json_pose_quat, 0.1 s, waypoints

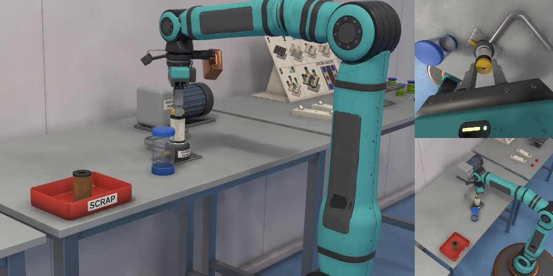R 590 65 136, 0 0 -100, 86 -51 0, 33. Camera -866 1120 530, 76 -60 -25, -62 -79 2
{"arm": {"position": [0.590, 0.065, 0.136], "rotation": [0.000, 0.869, 0.495, 0.002], "gripper": 0.033}}

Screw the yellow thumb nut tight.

{"arm": {"rotation": [0.001, 0.969, 0.249, 0.001], "gripper": 0.025}}
